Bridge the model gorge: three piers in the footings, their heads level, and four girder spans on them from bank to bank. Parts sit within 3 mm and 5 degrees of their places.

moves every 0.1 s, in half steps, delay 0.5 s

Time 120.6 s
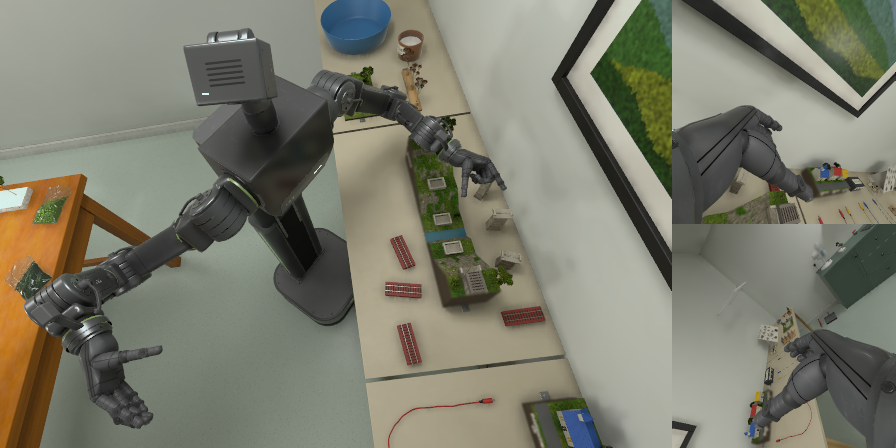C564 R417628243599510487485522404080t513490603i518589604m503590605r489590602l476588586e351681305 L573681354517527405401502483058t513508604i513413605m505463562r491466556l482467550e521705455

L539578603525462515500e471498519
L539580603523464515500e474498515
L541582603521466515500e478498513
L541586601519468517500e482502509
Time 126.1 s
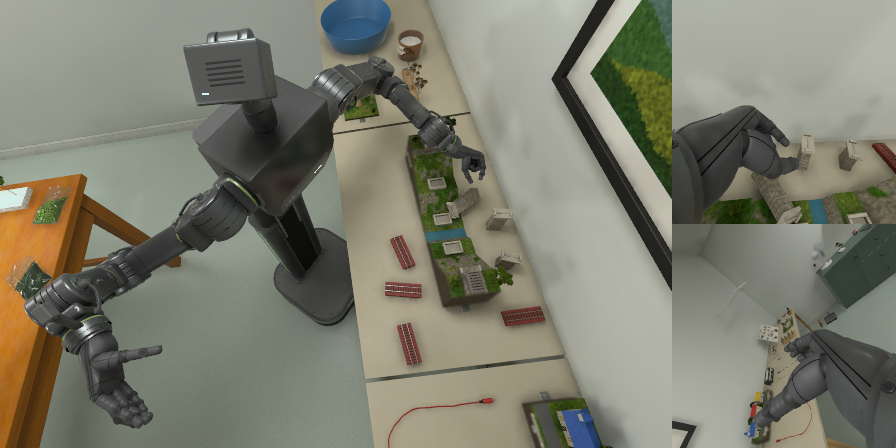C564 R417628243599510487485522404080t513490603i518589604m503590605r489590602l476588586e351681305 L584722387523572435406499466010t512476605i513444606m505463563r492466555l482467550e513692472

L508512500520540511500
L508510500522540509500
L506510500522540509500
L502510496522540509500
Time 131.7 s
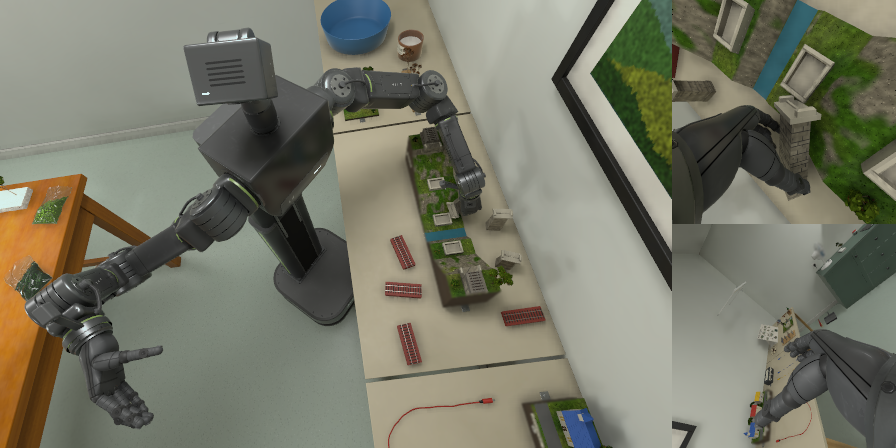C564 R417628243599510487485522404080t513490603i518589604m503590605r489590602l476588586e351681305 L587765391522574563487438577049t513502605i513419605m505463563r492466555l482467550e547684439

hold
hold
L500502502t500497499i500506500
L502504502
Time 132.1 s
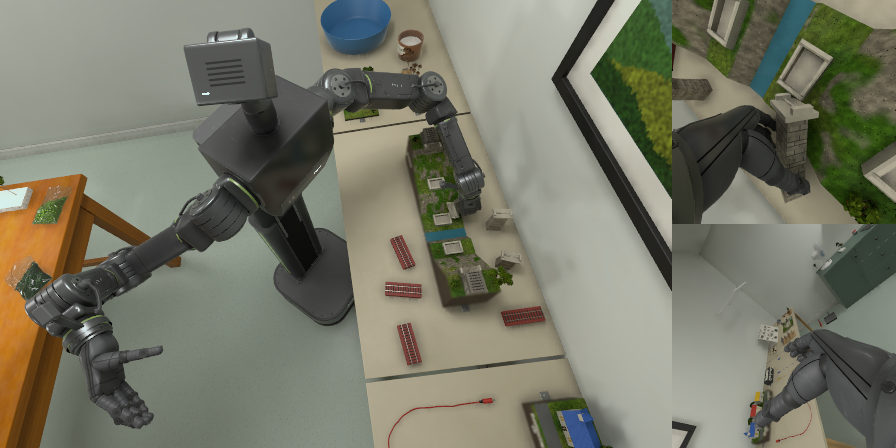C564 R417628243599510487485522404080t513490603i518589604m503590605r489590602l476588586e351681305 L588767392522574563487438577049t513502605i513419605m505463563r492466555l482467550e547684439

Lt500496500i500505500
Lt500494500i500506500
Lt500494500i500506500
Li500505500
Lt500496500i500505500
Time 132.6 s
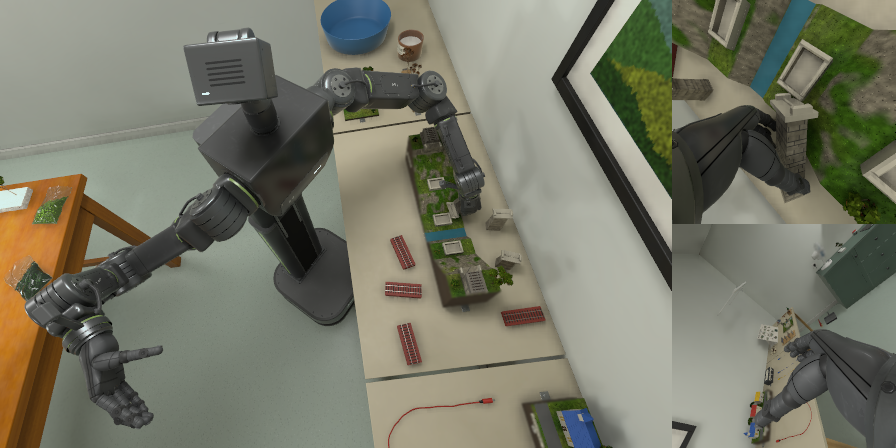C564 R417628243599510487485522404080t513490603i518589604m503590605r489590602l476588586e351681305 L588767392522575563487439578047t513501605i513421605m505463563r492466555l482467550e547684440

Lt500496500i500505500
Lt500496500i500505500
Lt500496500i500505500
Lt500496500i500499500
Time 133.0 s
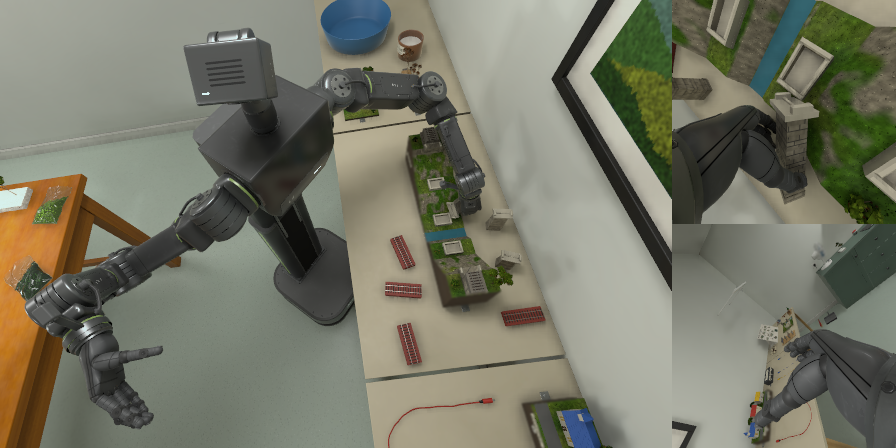C564 R417628243599510487485522404080t513490603i518589604m503590605r489590602l476588586e351681305 L588767392522575563487439578038t513496604i513428605m505463563r492466555l482467550e547684439

Lt500500501i500501500
Lt501494500i501508499m500501499
Lt501487498i502515497m500500497r500500497l500500498
Lt501481496i502519496m500500497
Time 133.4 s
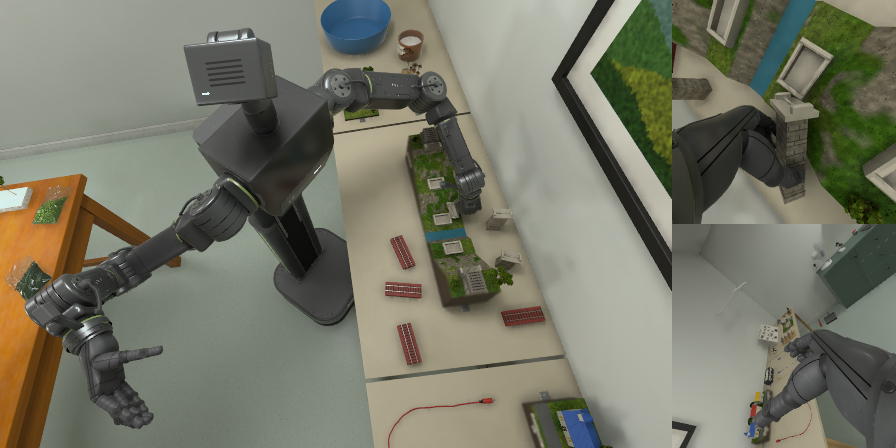C564 R417628243599510487485522404080t513490603i518589604m503590605r489590602l476588586e351681305 L588767392522575563487439578029t513490604i513434605m505463563r492466555l482467550e547684439

Lm500500497l501500498
L498500502t501481496i502519496m500500497r500500498l501499498
Lr500500498
L502490500m500500497r500500498l500500498
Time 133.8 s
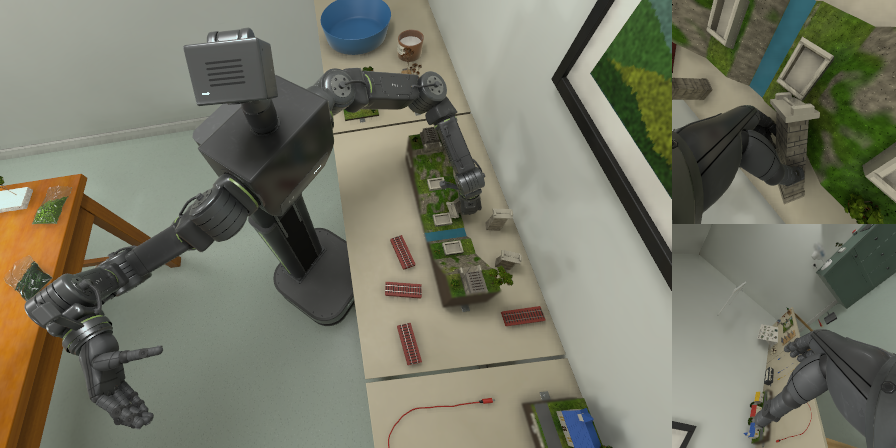C564 R417628243599510487485522404080t513490603i518589604m503590605r489590602l476588586e351681305 L588767392522575563487439578026t513488605i513436605m505463562r492466555l482467550e547684439

L508474498
L512456494498496500500t501482497m500500498r500500498l500500498
L512442492494488504500m500500498r500500498
L508446492492484504500
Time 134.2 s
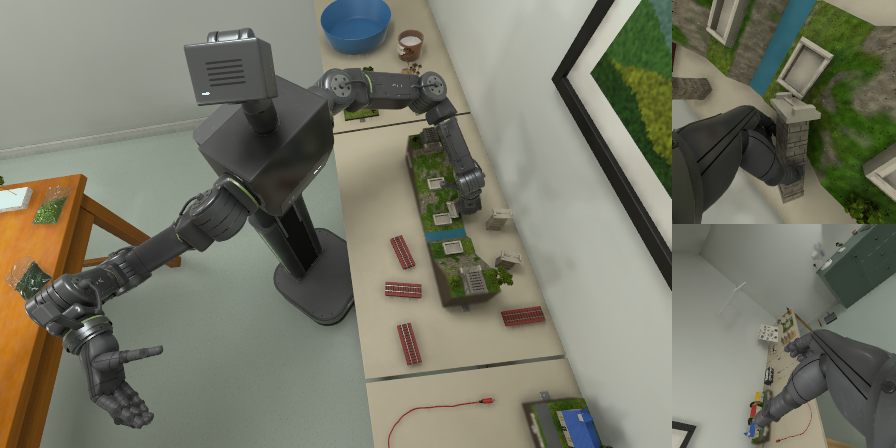C564 R417628243599510487485522404080t513490603i518589604m503590605r489590602l476588586e351681305 L588767392522575563487439578025t513487604i513437605m506463558r492466552l483466547e547684439

L504464496
L500484500498494502500m500499498r500499499l500499499
hold
hold
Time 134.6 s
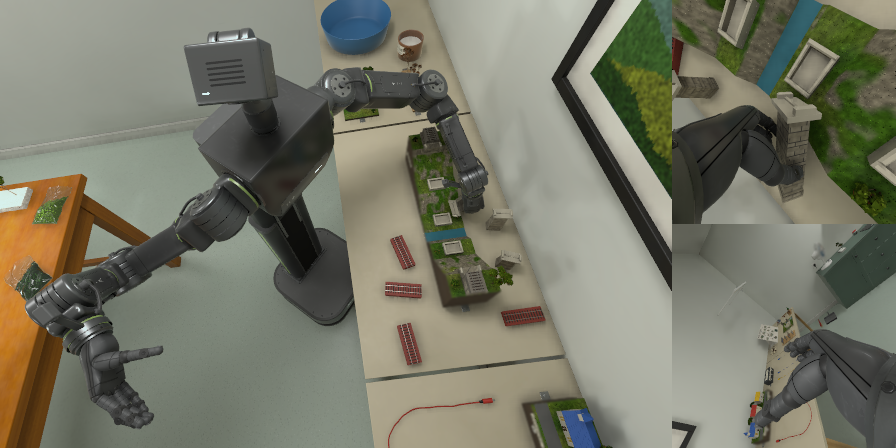C564 R418628243599510487485522404080t513490603i518589604m503590605r489590602l476588586e351681305 L589763391521575563486439578025t513487604i513436605m506463555r492466550l482466545e547683440

hold
L500490500498494502500r499499499l500500499
L500482500494488502500
L500472502488480506500
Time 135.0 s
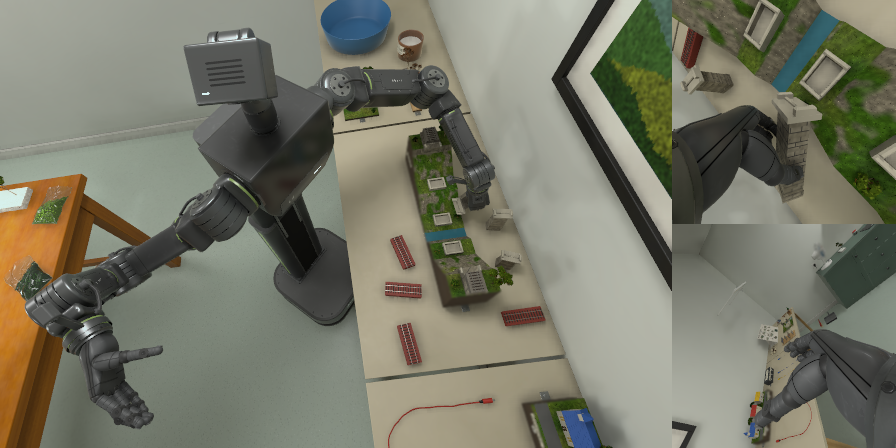C564 R417628243599510487485522404080t513490603i518589604m503590605r489590602l476588586e351681305 L590758390516577561482441579025t513487604i513437605m506463554r492466548l482466544e548681441

L498464502484472509500
L496460500480466509500
L494458498478462511500e499478522
L492460498478460511500
L490460496476460511500
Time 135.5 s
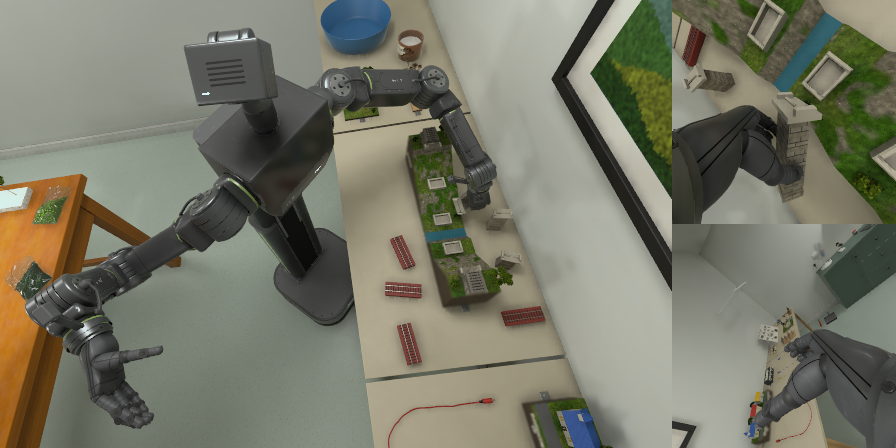C564 R418628243599510487485522404080t513490603i518589604m503590605r489590602l476588586e351681305 L590757390514578561481441579025t513487604i513437605m506462552r492465547l482465543e548680441

L488462496476460509500
L488464494474460507500
L486466494474460507500
L484468497472462507500
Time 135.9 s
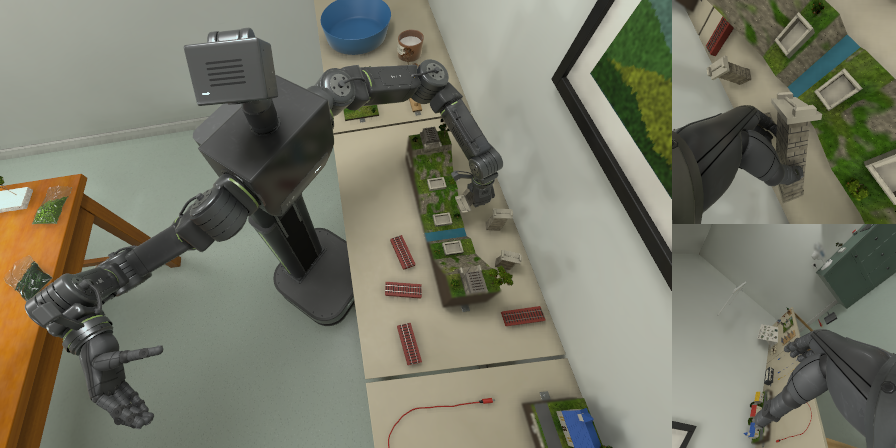C564 R418628243599510487485522404080t513490603i518589604m503590605r489590602l476588586e351681305 L590751390500583555471447580025t513487604i513437605m506462552r491464547l482465543e547678444

L482470495472462507500
L482472495472462505500
L482474495472462503500
L480474495470462503500
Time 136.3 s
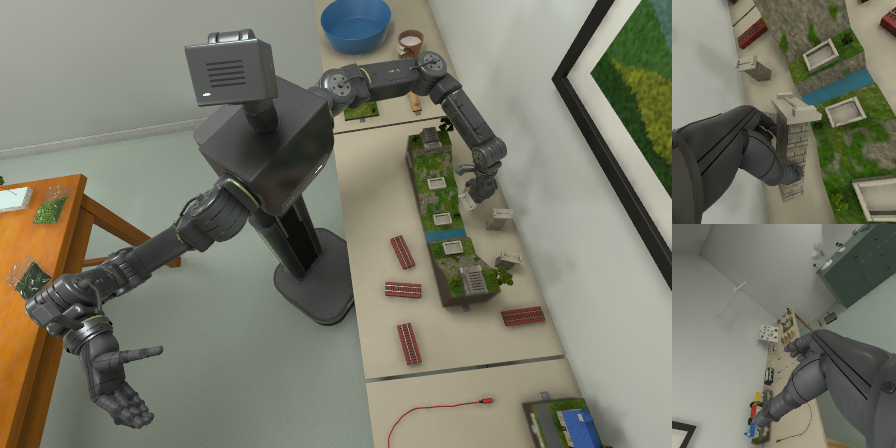C564 R418628243599510487485522404080t513490603i518589604m503590605r489590602l476588586e351681305 L587745388482590539453457577025t513487604i513437605m506462552r491464547l482465543e546674449

L476476493470462501500
L474478493470462501500t503481497
L472482491470464499500
L470488491470464497500
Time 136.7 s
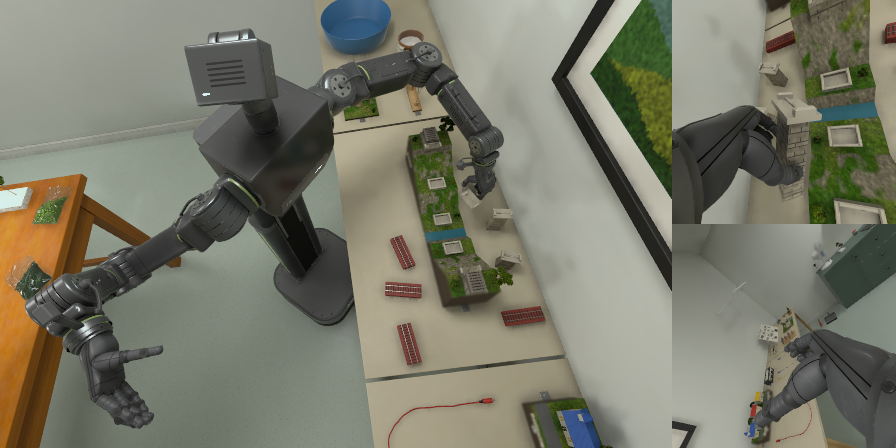C564 R418628243599510487485522404080t513490603i518589604m503590605r489590602l476588586e351681305 L584740386472594519437467571025t513487604i513437605m506462552r491464547l482465543e543672455

L468494491470464495500
L466498491470464495500
L464502489468464493500
L464508489468464493500
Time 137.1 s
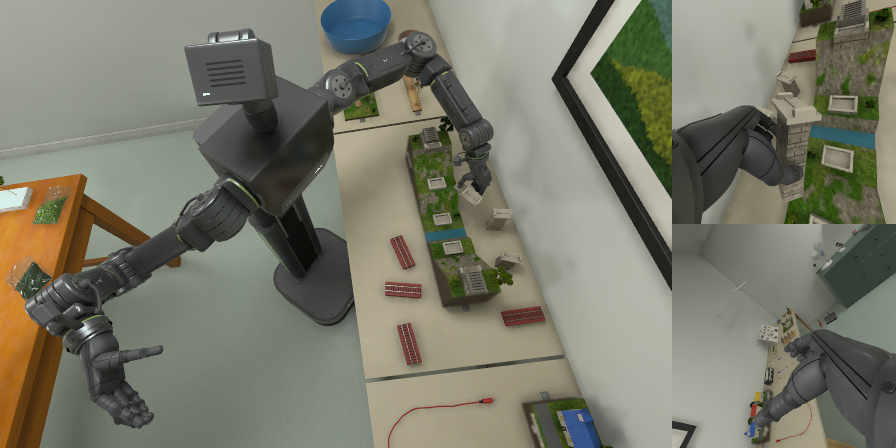C564 R417628243599510487485522404080t513490603i518589604m503590605r489590602l476588586e351681305 L581736384470595496423478559025t513487605i513437605m506462552r491464547l482465543e539668462

L464516489468466491500
L466522489470466489500
L470530491470466487500
L476534493467466485500
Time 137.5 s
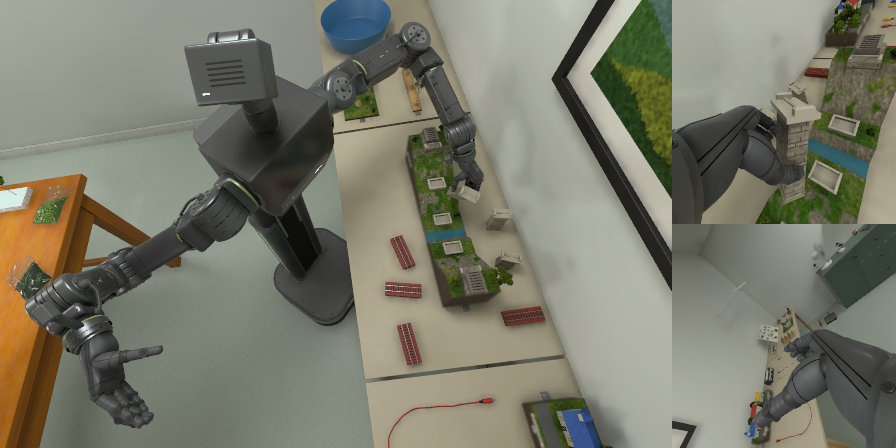C564 R417628243599510487485522404080t513490603i518589604m503590605r489590602l476588586e351681305 L576735382475593473411489544025t514487605i513437605m506462552r491464547l482465543e535664467

L482540495467466483500
L486544498469466481500
L490546498471468481500
L492546500475472481500t501481496
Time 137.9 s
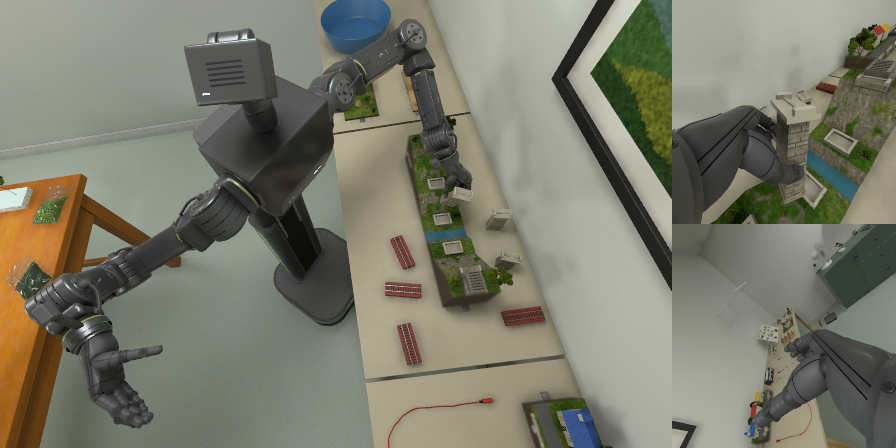C564 R417628243599510487485522404080t513490603i518589604m503590605r489590602l476588586e351681305 L571737380488588453403500526025t514487605i513437605m506462552r491464547l482465543e533664469

L494540500481478483500e491560480
L496532502488484486500
L498520500492490492500
hold
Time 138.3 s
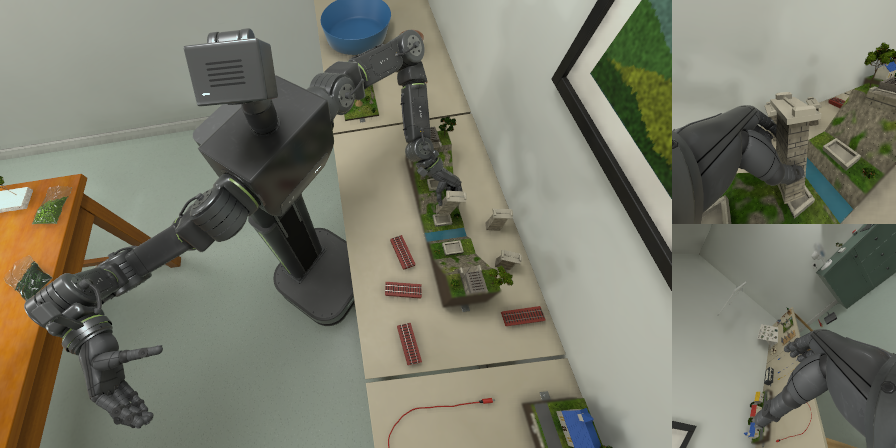C564 R417628243599510487485522404080t513490603i518589604m503590605r489590602l476588586e351681305 L568744378506578438401512505025t514488605i513437605m506462552r491464547l482465543e532672468

hold
hold
hold
L500500502502500502500
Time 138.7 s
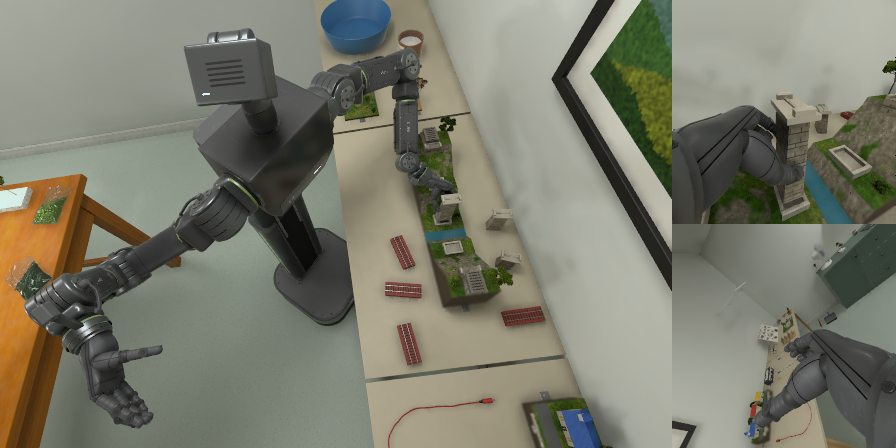C564 R417628243599510487485522404080t513490603i518589604m503590605r489590602l476588586e351681305 L567751378523568431403522489025t513488605i513437605m506462552r491464547l482465543e530683465

L500504500
L500510500
L500514500
L498514502
L498510502
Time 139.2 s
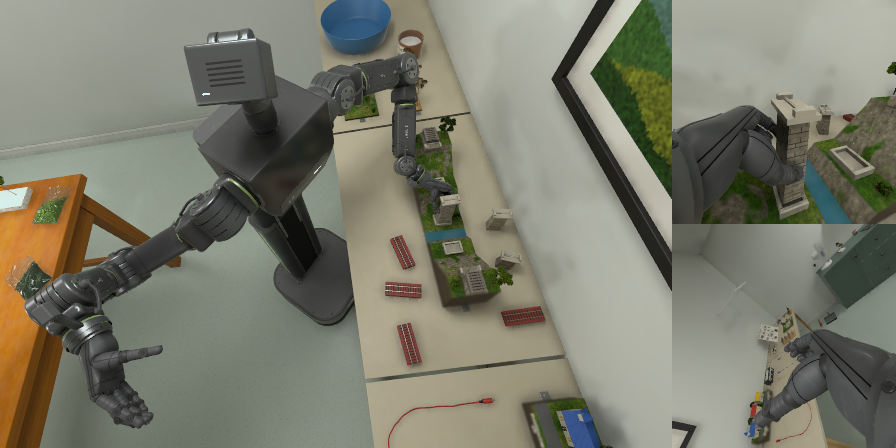C564 R417628243599510487485522404080t513490603i518589604m503590605r489590602l476588586e351681305 L567752378525567430404523487025t513488605i513437605m506462552r491464547l482465543e530685465

L498506502
hold
L500500500502500500500
hold
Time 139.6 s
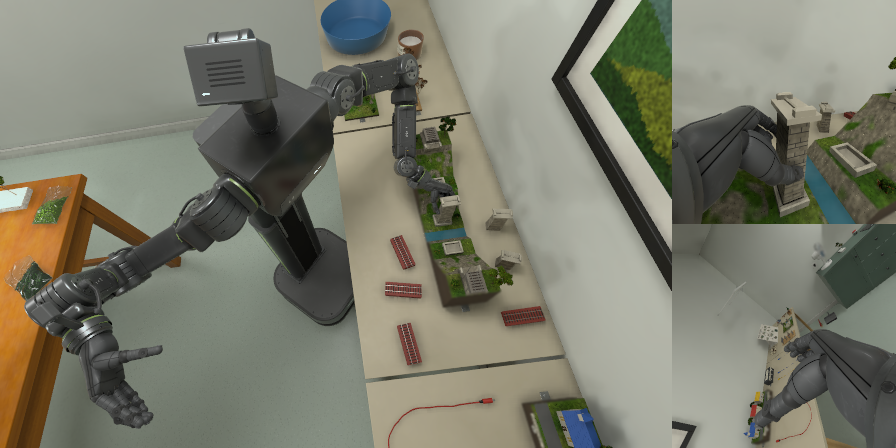C564 R417628243599510487485522404080t513490603i518589604m503590605r489590602l476588586e351681305 L568754378525568431403522487025t513488605i513437605m506462552r491464547l482465543e529685464

hold
hold
L500500502t501490499i501509499
L500502502t500501500i500501500
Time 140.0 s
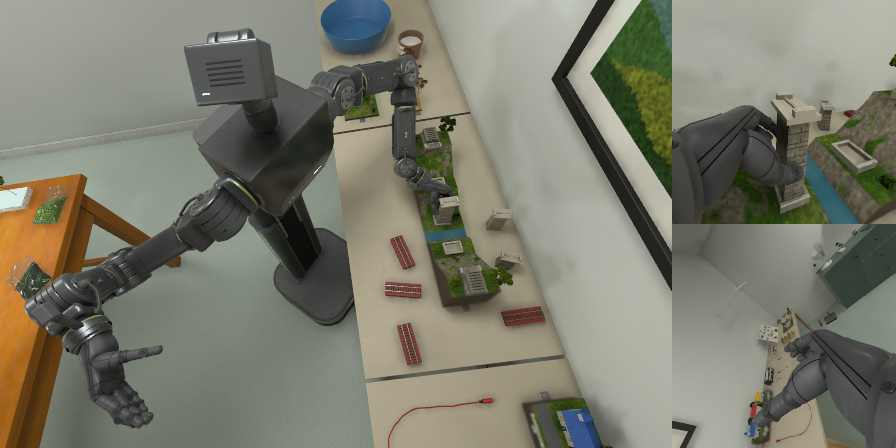C564 R417628243599510487485522404080t513490603i518589604m503590605r489590602l476588586e351681305 L567755378525568431403522487025t513488605i513437605m506462552r491464547l482465543e529686464

Li500499500
Lt500501500i500499500
Lt500501500i500498500
Lt500502500i500498500
Lt500507500i500491500m500501504r500500502l500501503
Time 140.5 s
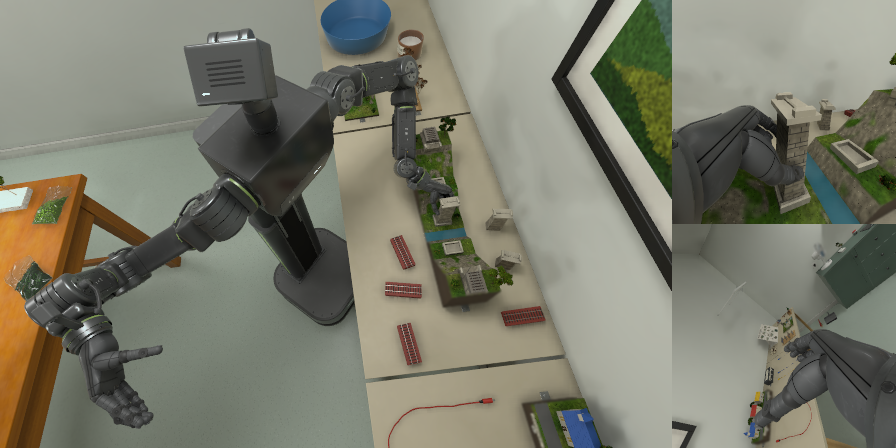C564 R417628243599510487485522404080t513490603i518589604m503590605r489590602l476588586e351681305 L567755378525568431403522487026t513488605i513436606m506462552r491464547l482465543e529686464

Lt500512500i500487500m500502506r500501503
Li500487500m500502506r500501506l501501505
Lm500500505l500500503
L500500500m500499504l500500502
Lr500500502l500500501
Ll500500501
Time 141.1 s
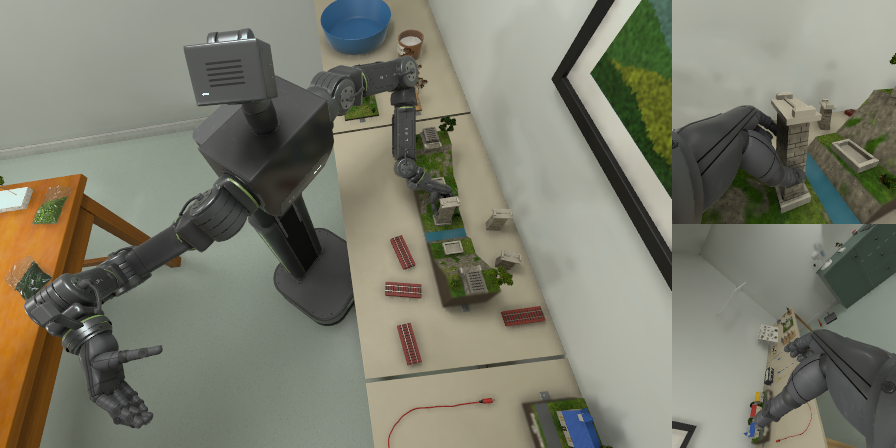C564 R417628243599510487485522404080t513490603i518589604m503590605r489590602l476588586e351681305 L567756378525568431403522487033t513492605i513432606m506462553r491464548l482466543e529687464

hold
Lr500500501l501500501
hold
Lr500501501
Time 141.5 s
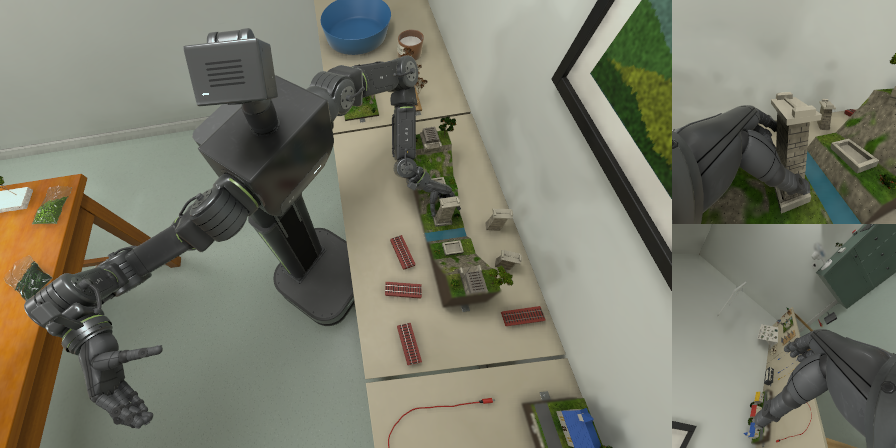C564 R417628243599510487485522404080t513490603i518589604m503590605r489590602l476588586e351681305 L567756378525568431403522487049t513502605i513419606m506464561r491465553l481466548e529687464

L496492506t500506499i500495499l500501501
L493480518504502502500
L497462538508502504500
L510444556514504508500t500501500
L532432567516504509500
L556426570518506511500
L580428561516508513500
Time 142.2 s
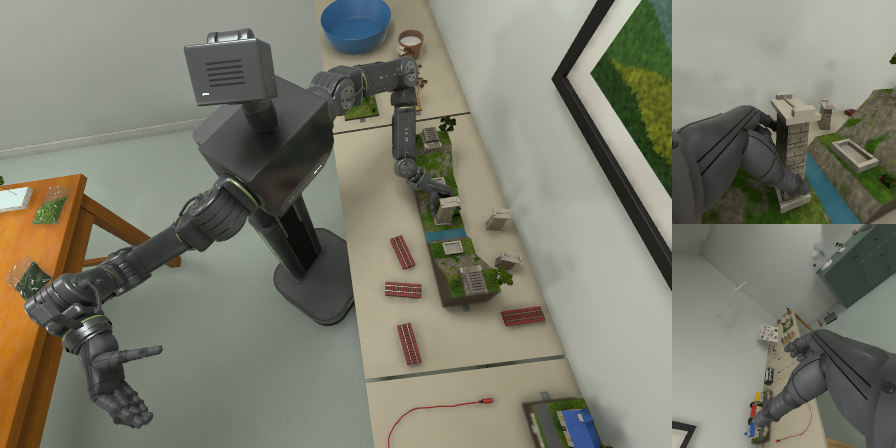C564 R417628243599510487485522404080t513490603i518589604m503590605r489590602l476588586e351681305 L567755378525568431403522487051t513504605i513417605m506463562r491466556l482467550e529687464

L598434547514510514500
L611442522508512514500
L620454496502512514500
L621468470494514512500
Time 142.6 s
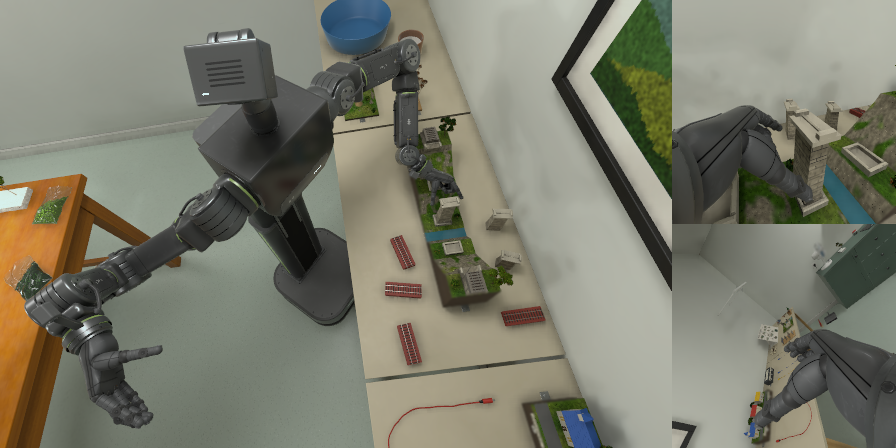C564 R417628243599510487485522404080t513490603i518589604m503590605r489590602l476588586e351681305 L569748386521574436402519490057t513508604i513414605m506463562r491466556l482467550e530674469

L618482448486514512500
L606500432482512511500
L589520423478510511500
L566536428480508509500e561534416
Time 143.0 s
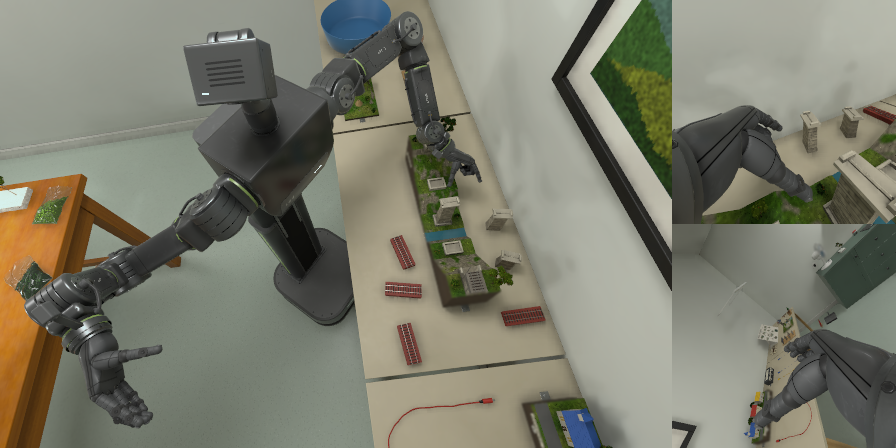C564 R417628243599510487485522404080t513490603i518589604m503590605r489590602l476588586e351681305 L584737395512581442401512497057t513508604i513414605m506463562r491466556l482467550e530659472

L538546443484506507500e554514426
L519542465
L506526486496502500500
L502512498
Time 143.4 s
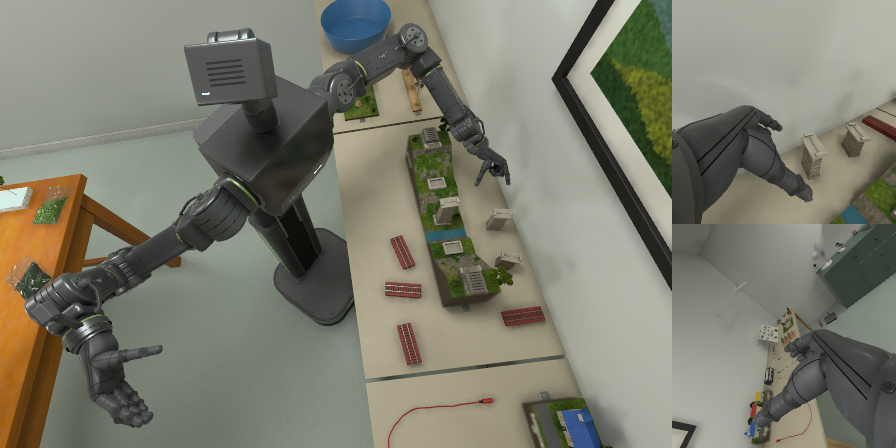C564 R417628243599510487485522404080t513490603i518589604m503590605r489590602l476588586e351681305 L603733388500578437400504505057t513508604i513414605m506463562r491466556l482467550e535668466

L500502502500500500500
hold
L498500502
L498502500t500496501i500505501
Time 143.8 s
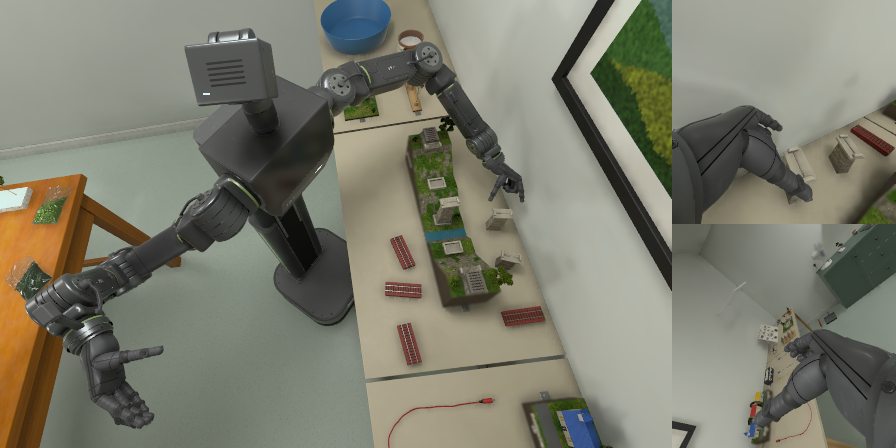C564 R418628243599510487485522404080t513490603i518589604m503590605r489590602l476588586e351681305 L611740377494571430400500509057t513508604i513414605m506463562r491466556l482467550e544672454

L496512494t500494501i500507501
L496524486t500494500
L495536482i500504500
L497540480t500497500i500504500
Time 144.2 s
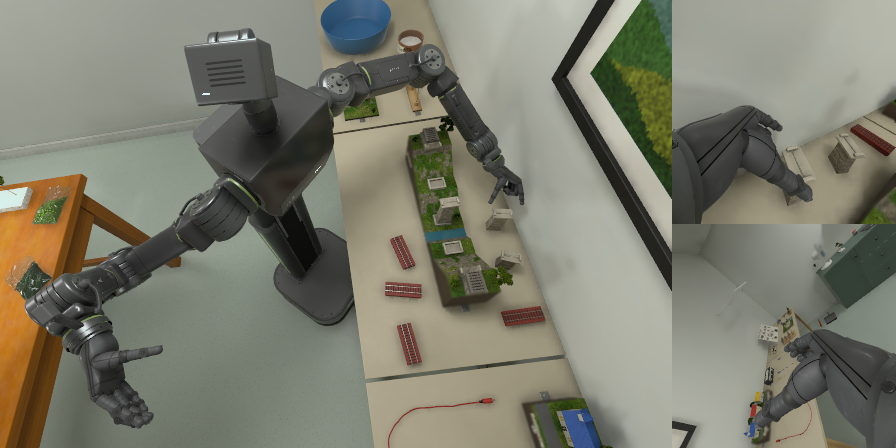C564 R417628243599510487485522404080t513490603i518589604m503590605r489590602l476588586e351681305 L612741376494571429400500509057t513508604i513414605m506463562r491466556l482467550e545672452

L497536482t500495500
L498528486t500495500i500504500
L498516492
Lt500496500i500503500
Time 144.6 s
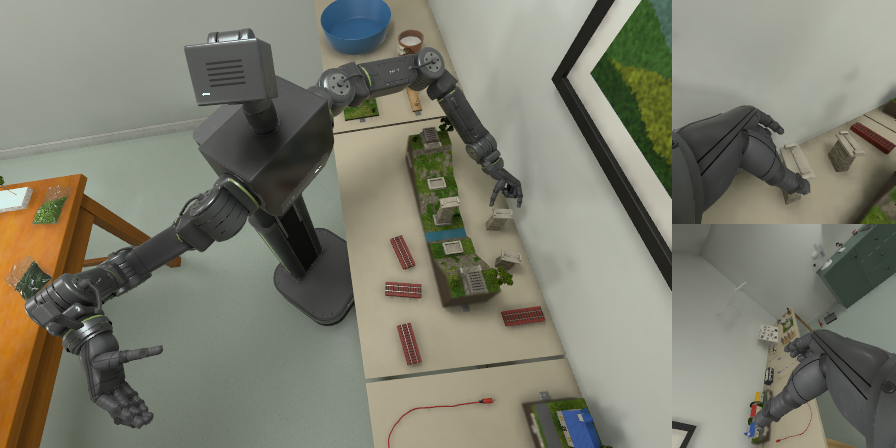C564 R417628243599510487485522404080t513490603i518589604m503590605r489590602l476588586e351681305 L611744375494571430400500509047t513502605i513421606m506463562r491466556l482467550e545674452

Lt500496500i500504500
Li500499500
Lt500498500i500502500
Lt500492500i500510500m500500499r500500498l501499499
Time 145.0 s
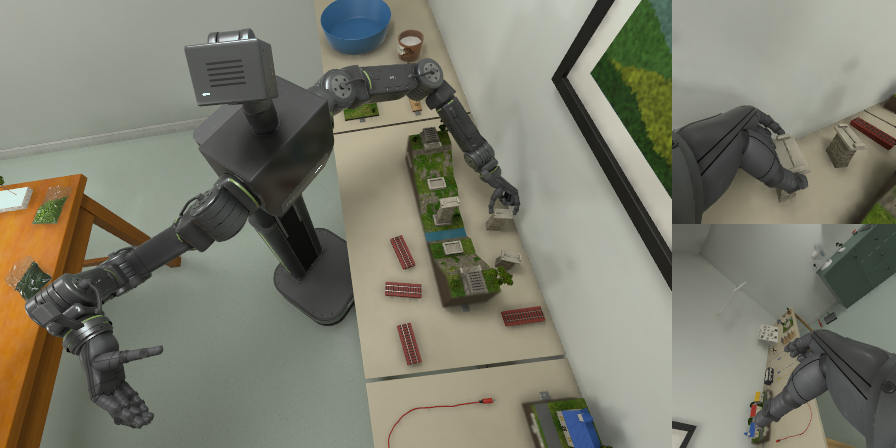C564 R418628243599510487485522404080t513490603i518589604m503590605r489590602l476588586e351681305 L611749372493571430400500509041t513497605i513425606m506463562r491466556l482467550e544680448

Lt501485499i501518499m500500497l501500498
Lt501482499i501518499r500500497l501500498
Lt501481498i501518498m500500497l501500498
Lm500500497r500500498l501500498
Lr500500498l500500498
L498496500i502518498m500500497r500500498l500500498
L496482500
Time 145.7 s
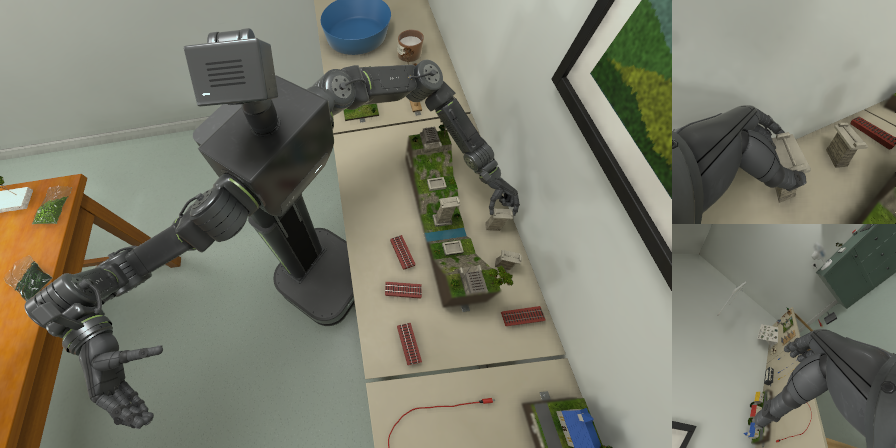C564 R417628243599510487485522404080t513490603i518589604m503590605r489590602l476588586e351681305 L611750372494571430400500509035t513494605i513428606m506463560r491466554l482467549e544681448

L492464496500500502500m500500498r500500498l500500498
L474444487
L451428476m500499498r500499498l500499498
L429422462500496500500
L414420455500488498500
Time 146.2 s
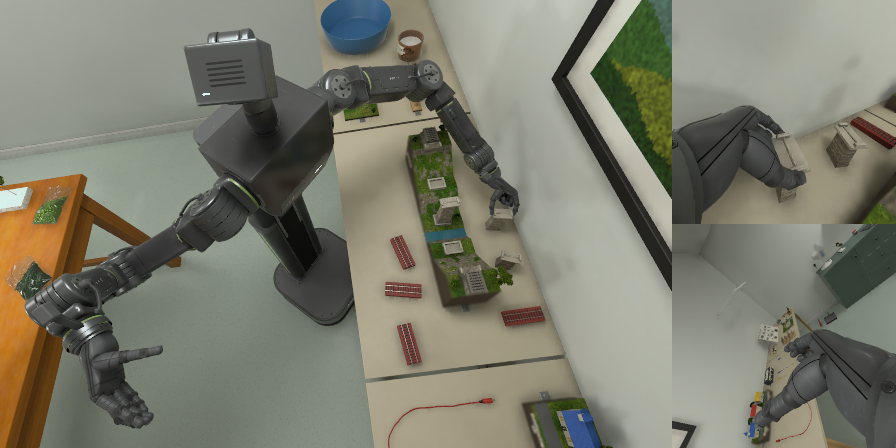C564 R417628243599510487485522404080t513490603i518589604m503590605r489590602l476588586e351681305 L611750371494571430400500509035t513493605i513428606m506463556r492467551l482467546e544681448

L402426445500478498500
L396432441500470498500r500499499l500499500
L392450438498470498500
L394470436498476498500
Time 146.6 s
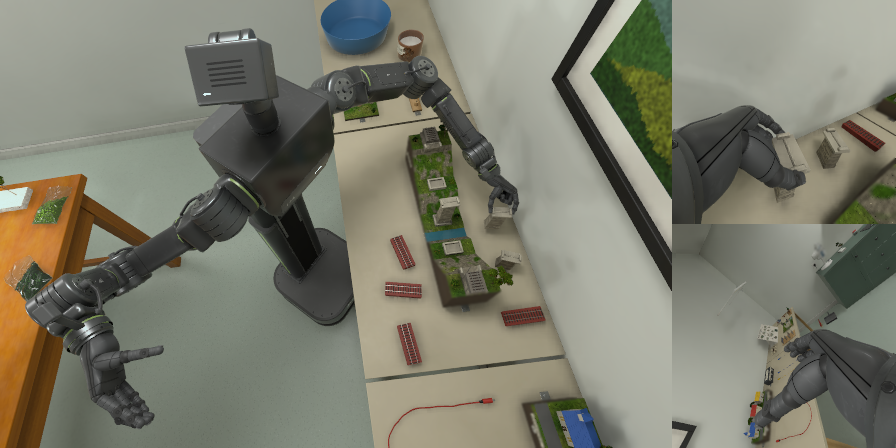C564 R418628243599510487485522404080t513490603i518589604m503590605r489590602l476588586e351681305 L607743369493571430400499509035t512493605i513428606m506463554r492467549l482467544e541681453

L402504441
L418530449
L443544464
L467542479
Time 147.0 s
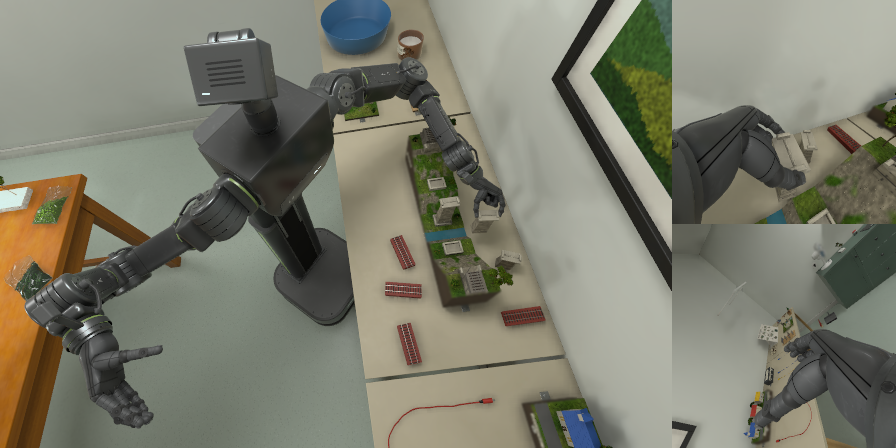C564 R417628243599510487485522404080t513490603i518589604m503590605r489590602l476588586e351681305 L589730359502572430400499496035t512493605i513428606m506462553r492465548l482466543e535686457

L484528493
hold
hold
hold
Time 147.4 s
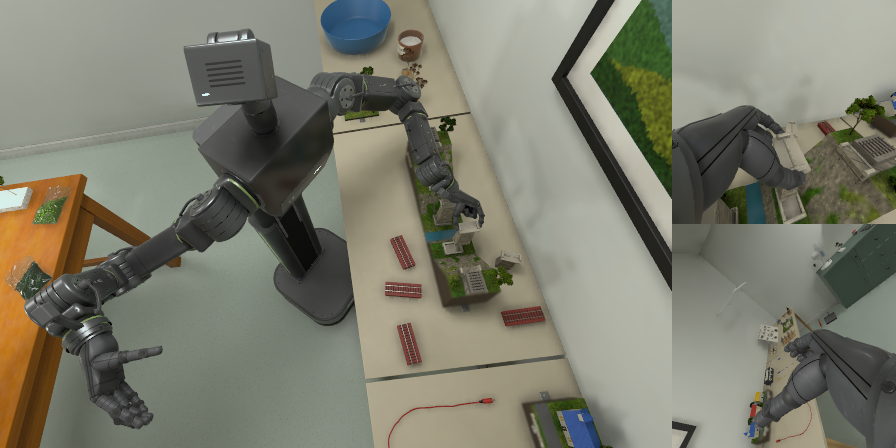C564 R417628243599510487485522404080t513490603i518589604m503590605r489590602l476588586e351681305 L574730350509571430401500488035t512493605i513428606m506462553r492465548l482465543e531697452

hold
L500502500498498500500
L500508500t503481498i501518498r500499499
L498512500
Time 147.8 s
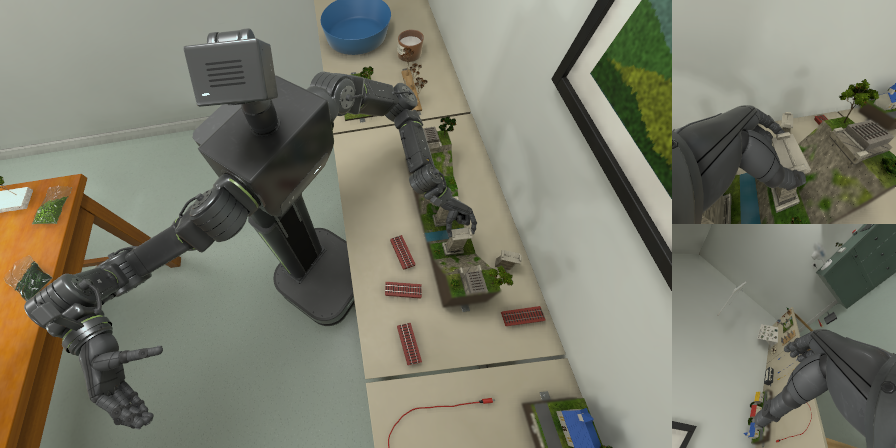C564 R417628243599510487485522404080t513490603i518589604m503590605r489590602l476588586e351681305 L571735348508571430401500488035t512493605i513428606m506462553r492465548l482465543e529702450

L498514502e498502498
L498514502e500502498
L500514504e500502498
Le498502498
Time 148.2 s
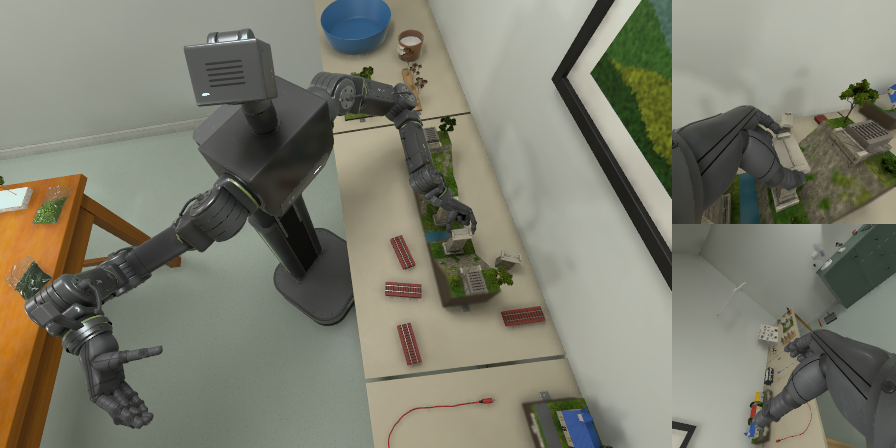C564 R417628243599510487485522404080t513490603i518589604m503590605r489590602l476588586e351681305 L571735348508571430401500488035t512493605i513428606m506462553r492465547l482465543e529702450

Lt498481498
L502508500
hold
hold
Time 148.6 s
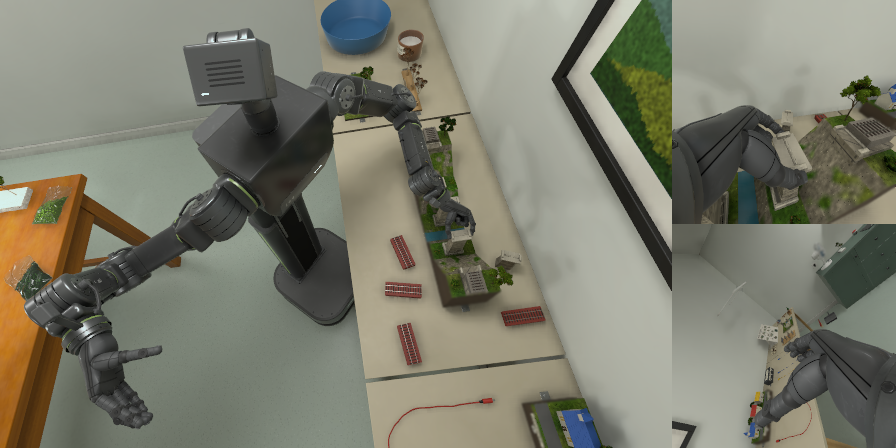C564 R417628243599510487485522404080t513490603i518589604m503590605r489590602l476588586e351681305 L571737348509570429401500487036t515493605i513429606m506462553r492464547l482465543e528703449

L502500500
L502494500
L502494500
hold
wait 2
